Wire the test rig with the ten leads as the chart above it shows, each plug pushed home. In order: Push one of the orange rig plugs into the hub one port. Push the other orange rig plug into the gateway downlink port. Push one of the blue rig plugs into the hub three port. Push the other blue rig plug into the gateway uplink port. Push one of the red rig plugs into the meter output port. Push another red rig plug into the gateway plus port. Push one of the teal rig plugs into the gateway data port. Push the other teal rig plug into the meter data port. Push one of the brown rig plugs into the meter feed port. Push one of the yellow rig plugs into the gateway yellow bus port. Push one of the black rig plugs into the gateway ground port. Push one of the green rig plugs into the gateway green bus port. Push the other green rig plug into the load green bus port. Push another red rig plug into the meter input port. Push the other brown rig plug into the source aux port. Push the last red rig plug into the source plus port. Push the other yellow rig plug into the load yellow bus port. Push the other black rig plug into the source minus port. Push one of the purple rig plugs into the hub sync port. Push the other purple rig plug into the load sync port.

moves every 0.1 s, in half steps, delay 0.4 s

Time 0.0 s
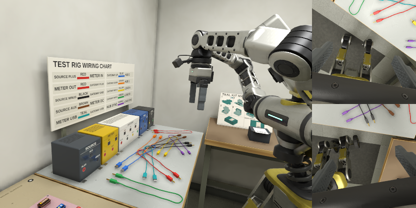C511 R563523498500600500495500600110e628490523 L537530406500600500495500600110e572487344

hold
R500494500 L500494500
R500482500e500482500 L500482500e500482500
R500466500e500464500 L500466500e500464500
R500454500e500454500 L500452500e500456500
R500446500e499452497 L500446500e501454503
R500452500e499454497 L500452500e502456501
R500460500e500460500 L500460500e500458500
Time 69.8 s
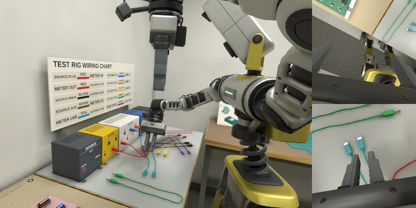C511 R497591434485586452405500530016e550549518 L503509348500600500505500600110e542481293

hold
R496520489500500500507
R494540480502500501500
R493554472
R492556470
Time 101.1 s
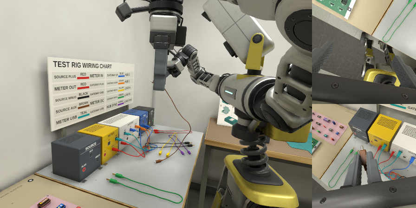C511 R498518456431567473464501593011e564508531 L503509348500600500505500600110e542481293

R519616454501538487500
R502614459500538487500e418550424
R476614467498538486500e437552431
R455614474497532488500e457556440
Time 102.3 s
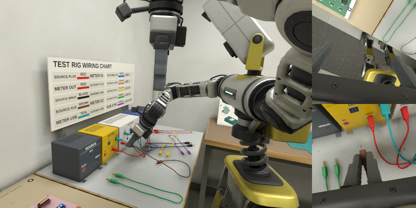C511 R472588441448583519533500594011e521531499 L503509348500600500505500600110e542481293

hold
hold
hold
hold
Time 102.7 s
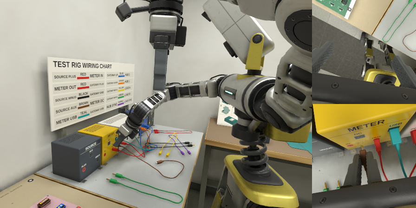C511 R459590445447583518533500594011e521531497 L503509348500600500505500600110e542481293

hold
hold
hold
hold
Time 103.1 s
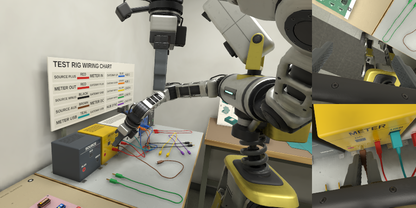C511 R458590445447583518533500595011e521531498 L503509348500600500505500600110e542481293

hold
hold
hold
hold
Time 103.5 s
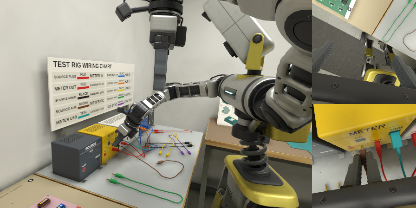C511 R458590445447583518533500594011e521531498 L503509348500600500505500600110e542481293

R497500501501500498500
R495498502499500497500
R493498501499500497500
R495500502
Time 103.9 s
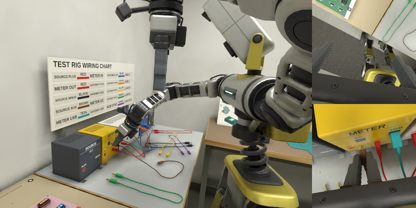C511 R458590445447583518533500594011e521531498 L503509348500600500505500600110e542481293

R495500502
R492500503
R492500503
R495500502
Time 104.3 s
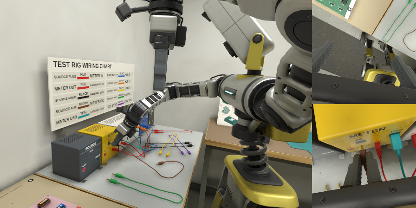C511 R457589445448584518533500594011e520530497 L503509348500600500505500600110e542481293

R495500502
R494500504
R492500503500500500500
R491500505
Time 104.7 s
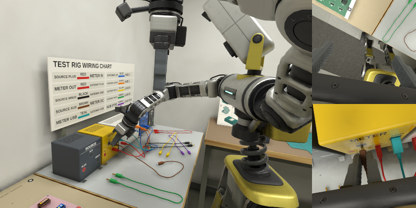C511 R455589446449584518533500595011e520530497 L503509348500600500505500600110e542481293

R491500505
R489500504
hold
R500500500
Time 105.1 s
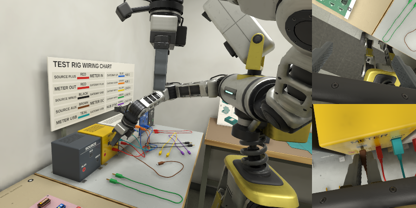C511 R455589446449584517533500595011e520530497 L504509348500600500505500600110e542481293

hold
R499500502500500500500
hold
hold
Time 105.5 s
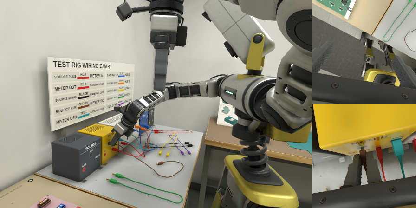C511 R454589446450585517533500595011e520530497 L504509348500600500505500600110e542481293

hold
R487500505501500503500
R475500511
R470500512
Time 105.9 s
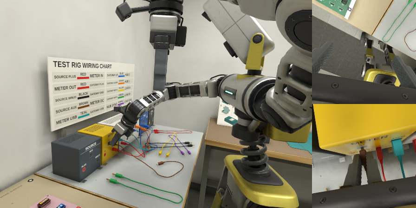C511 R454589446449585517533500595011e520530497 L503509348500600500505500600110e542481293

R471500511
hold
R475500511
R486500507
R496498503
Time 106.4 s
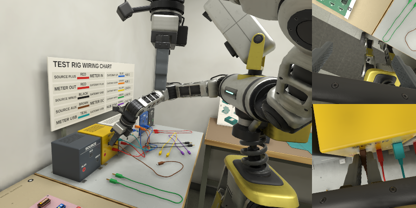C511 R453589447450585517532500595011e520531496 L504509348500600500505500600110e542481293

R499498502
hold
hold
hold
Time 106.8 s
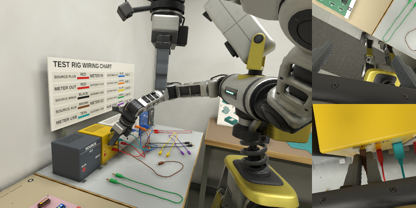C511 R453590447450585517532500595011e520531496 L504509348500600500505500600110e542481293

R499498502502500501510
R499498502502500501505
hold
hold
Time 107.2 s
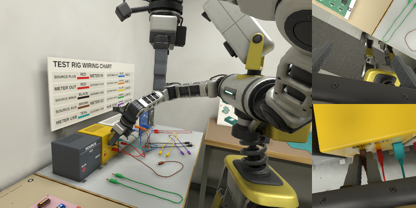C511 R453590447449584517532500595011e520531497 L503509348500600500505500600110e542481293

R503498499
R509480500
R521462503
R539464516500492500500
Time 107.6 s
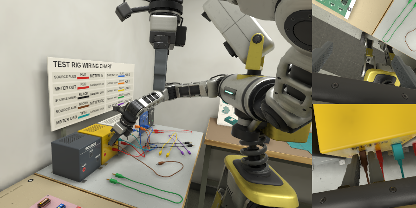C511 R453589447449584518532500595016e520531497 L503509348500600500505500600110e542481293

R554476532500480500500e541480563
R564490543500462500500e565482583
R569502546499446497500e587482593
R569506546499438497500e600484589
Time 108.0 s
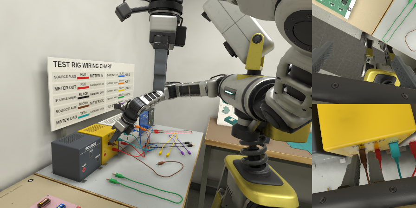C511 R455585447449584518532500595016e521529498 L503509348500600500505500600110e542481293

R570504544501438498500e605480578
R572504545501438498500
R572504545501438498500
R571506546501438498500
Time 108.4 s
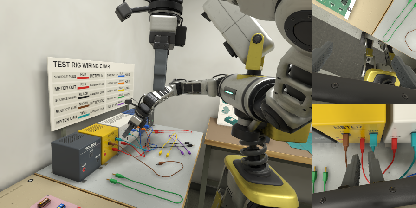C511 R468582455446584503506500600016e534525515 L503509348500600500505500600110e542481293

R571506546502440496500
R571504546503440499500
R572506545503440499500
R571512542503440499500
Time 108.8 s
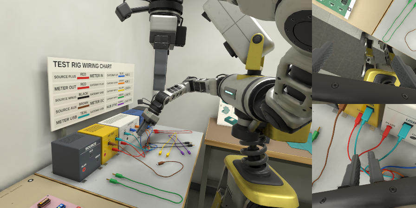C511 R484583465451585479460500592016e558521530 L503509348500600500505500600110e542481293

R568518538501440498500
R559528530501448498500
R545534517500458500500
R530532507502468501500
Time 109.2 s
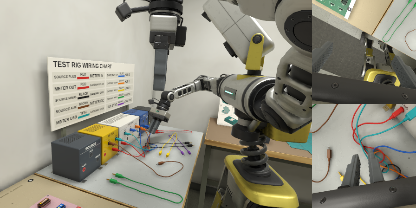C511 R502584477468586460421499561016e581518534 L503509348500600500505500600110e542481293

R514524502502478501500
R507514499500488500500
R503506499
hold
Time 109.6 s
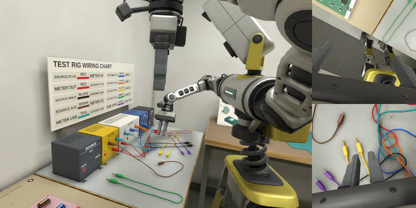C511 R512590482483586451406500533016e584517534 L503509348500600500505500600110e542481293

hold
R496520489503500499503
R493540477
R492552470503500499500
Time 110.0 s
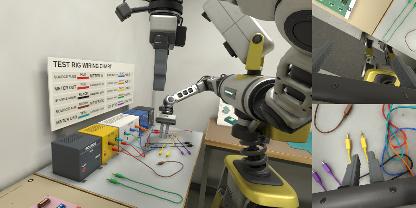C511 R515593482488586450403499523016e583518534 L503509348500600500505500600110e542481293

R493554468503500499500
R494550471
R495540478e463510494
R496528485
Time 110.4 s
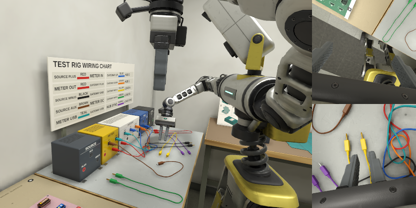C511 R514597480488586451403500523019e580519534 L503509348500600500505500600110e542481293

R495518491
R500510496
hold
hold
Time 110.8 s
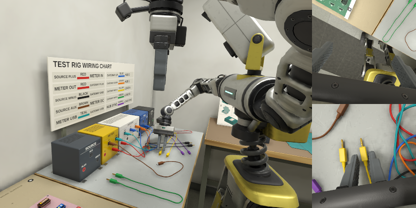C511 R513608473489587452403500522019e571523533 L503509348500600500505500600110e542481293

R500500500500500500481
hold
hold
hold
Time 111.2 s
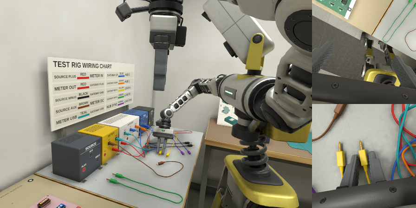C511 R512611472489587452403500523019e568523532 L503509348500600500505500600110e542481293

R500486500
R500462500
R500436500
R500414500
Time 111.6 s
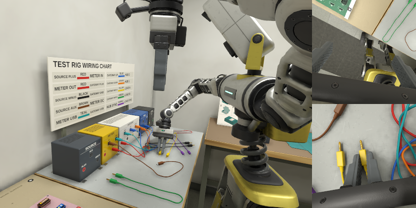C511 R512611472489587452403500523011e568523532 L503509348500600500505500600110e542481293

R497414505500508500500
R491430514500524500500
R487454523498544499500
R485478528498558499500
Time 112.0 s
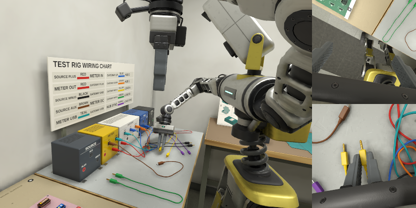C511 R512603472489587452403500523011e572521533 L503509348500600500505500600110e542481293

R482494529500566500500
R484500530500568500500
R485502533500570500500
R485502533500570500500
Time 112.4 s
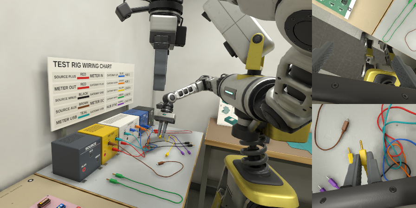C511 R511588475480587455408500540011e581518534 L503509348500600500505500600110e542481293

R483502532500570500500
R485504533500570500500
R485506533500570500500
R483506532500570500500
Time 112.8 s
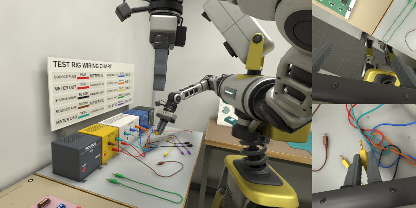C511 R507587483459587473444500583011e587517534 L503509348500600500505500600110e542481293

R479508530500568500500
R476512533500562500500
R461522537497546501500e444506496
R435536540497522501500e442506491
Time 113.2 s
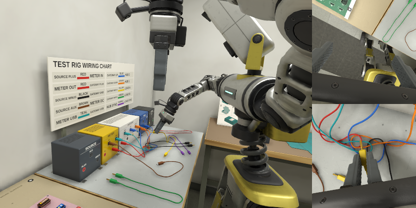C511 R504588489451587494487500599011e585517534 L503509348500600500505500600110e542481293

R422540539500506500500
R432540528
R445532518
R461522513
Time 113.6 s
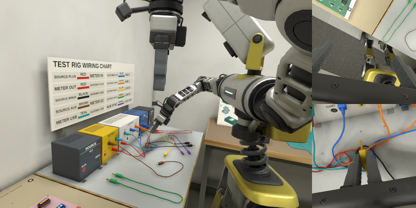C511 R498591496453587515530500595011e574519534 L503509348500600500505500600110e542481293

R477512507
hold
hold
R500500500
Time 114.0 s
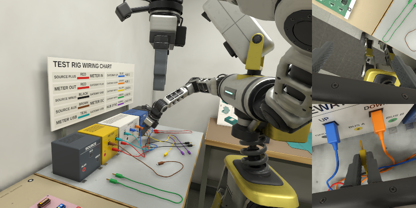C511 R482600503454587516533500594011e561522531 L503509348500600500505500600110e542481293

hold
R499500502
R496500503499500497500
R489500504
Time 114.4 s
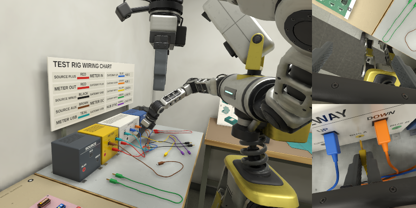C511 R480601503454587516533500595011e560523530 L503509348500600500505500600110e542481293

R482500505
R479500508
R474500508
R469500510500500500500
R465500513
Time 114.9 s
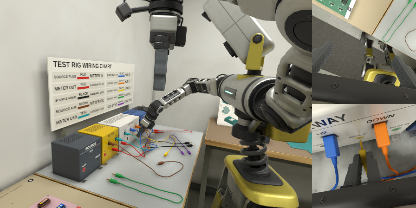C511 R479601504455588516533500595011e559523530 L503509348500600500505500600110e542481293

R467500513
hold
R481500507
R494500504
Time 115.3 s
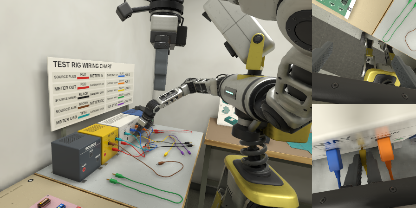C511 R474601505456588515533500594011e556523529 L504509348500600500505500600110e542481293

R500500500
R500498500
R500498500
hold
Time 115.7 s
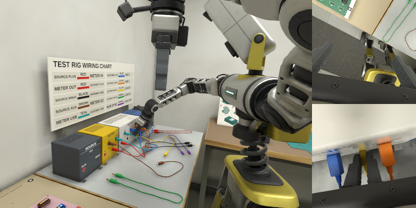C511 R473601506457589515533500594011e555523528 L504509348500600500505500600110e542481293

hold
R500498500499500502510
R500498500500500500505
hold
hold
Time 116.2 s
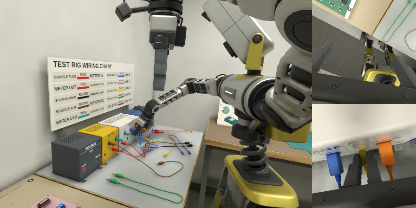C511 R473601506455588515533500594011e556523529 L503509348500600500505500600110e542481293

R503488499
R510466498
R516442494
R523424493
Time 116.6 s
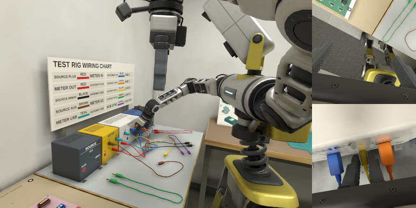C511 R473601506455588515533500594016e556523529 L503509348500600500505500600110e542481293

R535426492500490500500
R548450492500474500500
R553476491500458500500
R546492491500444500500
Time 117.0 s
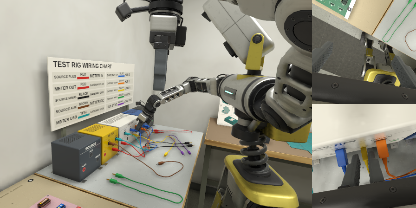C511 R476592505455588515533500594016e559521530 L503509348500600500505500600110e542481293

R541500488501436498500
R538502489501432498500
R540502490501432498500
R542502491501434498500
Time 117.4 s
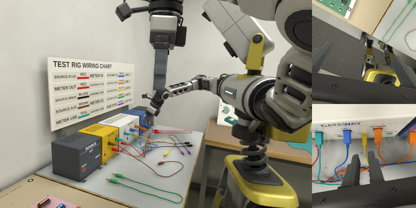C511 R486582503453588505510500600016e572518534 L503509348500600500505500600110e542481293

R542502491501434498500
R542502491501432498500
R544502492501432498500
R545502493500432500500
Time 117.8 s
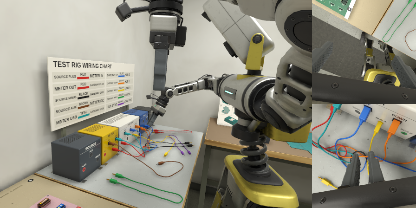C511 R495582501457589482461500592016e584517534 L503509348500600500505500600110e542481293

R545502494500434500500
R546502495502434501500
R546502495503432499500
R546502495503432499500
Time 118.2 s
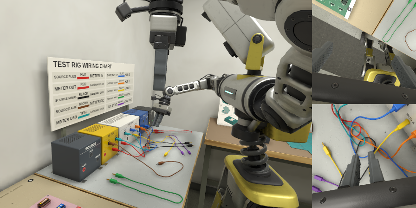C511 R504583499472589464422500562016e588516534 L503509348500600500505500600110e542481293

R546502497502434501500
R546502497502434501500
R547500500502434501500
R547502500500434500500
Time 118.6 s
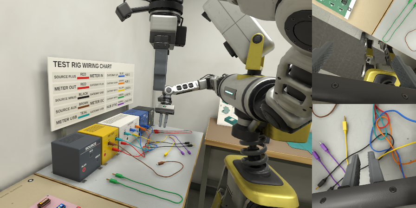C511 R514583498493589456401500517016e588516534 L503509348500600500505500600110e542481293

R546502501501434498500
R544502501503434499500
R543502502502434501500
R543502502502434501500
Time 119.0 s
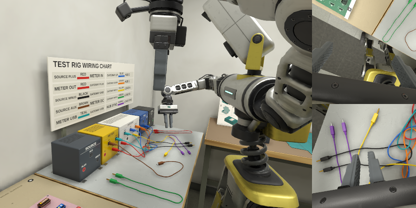C511 R525583498514590458405499468016e586516534 L503509348500600500505500600110e542481293

R543504502500434500500
R542508504500434500500
R540510505499434502500
R538512504499434502500
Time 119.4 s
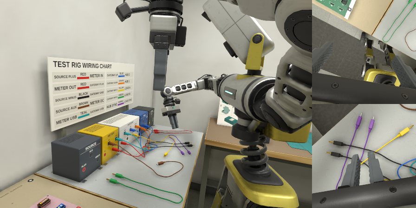C511 R534583498532590471433500426016e584517534 L503509348500600500505500600110e542481293

R534516503502436501500
R530522503502438501500
R521524503500446500500
R513522501499454502500
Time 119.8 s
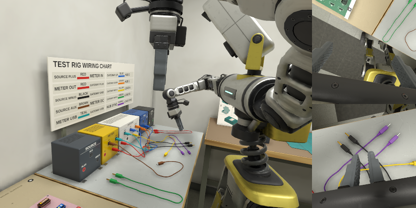C511 R543585499541591490477500403016e584517534 L503509348500600500505500600110e542481293

R508518502499466502500
R504512500500476500500
R502508501500486500500
R500504500500494500500
